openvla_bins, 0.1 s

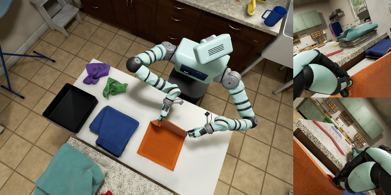R 96 145 1065, -22 69 69, -42 57 -70, 0, tips 10 41 103, 17 34 102, 2 45 108. L 257 222 1034, -59 21 78, 65 -46 61, 0, tips 18 -40 103, 18 -46 107, 5 -26 98. Base. Camera 2014, 1 -37 -93

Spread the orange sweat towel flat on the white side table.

130 126 134 129 128 125 0 128 128 128 128 128 128 128 128 128 130 126 134 129 129 129 0 128 128 128 128 128 128 128 128 128 128 128 128
